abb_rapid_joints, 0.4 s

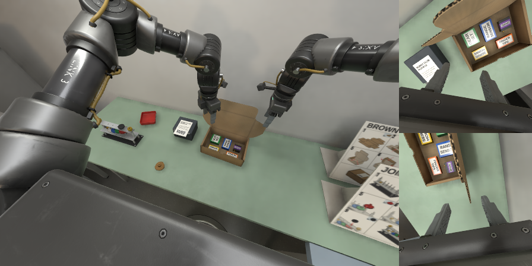R joints 111 10 -124 75 -62 29 -108, 618 -139 236, 0 5 -100, 100 -9 0, 60. L joints 112 13 -120 93 -61 17 -56, 568 118 227, 7 -4 -100, -71 -70 -2, 60. Torso joints 737. Base. Camera 122 24 667, 60 19 -78, 30 -95 0
T_ROB_R: MoveAbsJ [111.4,9.9,-124.4,75.1,-62.1,29.1,-108.3], vmax, fine, tool0;
T_ROB_R: g_MoveTo 59.7;
T_ROB_L: MoveAbsJ [112.2,12.9,-119.6,92.8,-61.4,16.7,-55.7], vmax, fine, tool0;
T_ROB_L: g_MoveTo 59.7;
Set_torso [736.7];
Set_base [0.0,0.0,0.0];

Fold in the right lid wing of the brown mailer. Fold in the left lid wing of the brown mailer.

T_ROB_R: MoveAbsJ [111.6,9.8,-124.4,75.0,-62.3,29.4,-108.4], vmax, fine, tool0;
T_ROB_L: MoveAbsJ [112.4,7.7,-130.4,69.8,-58.4,34.3,-115.5], vmax, fine, tool0;
Set_torso [733.7];
Set_base [-0.1,0.0,0.0];
